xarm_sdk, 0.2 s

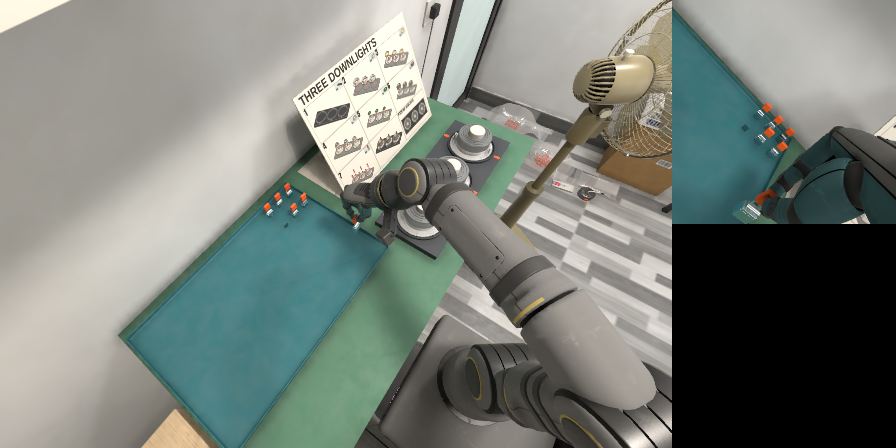R 422 -88 154, 3 -1 -100, 100 -3 3, 0, tips 12 33 104, 14 46 106, 5 38 53. Base. Camera 234 185 688, 34 -38 -86, -80 -60 -5
arm.set_servo_cartesian([422.4, -88.5, 153.8, 178.0, 0.3, 88.5])
arm.set_gripper_position(0)
arm.move_thumb(12.3, 32.8, 104.1)
arm.move_index(13.9, 46.2, 105.6)
arm.move_middle(5.5, 37.8, 53.1)
base.move(0.0, 0.0, 0.0)

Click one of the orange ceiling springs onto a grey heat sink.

arm.set_servo_cartesian([365.7, -130.7, 152.8, 178.0, 0.3, 88.0])
arm.move_thumb(14.4, 43.5, 100.3)
arm.move_index(15.8, 35.6, 101.3)
arm.move_middle(5.5, 37.8, 53.0)
base.move(0.2, -0.1, 0.0)
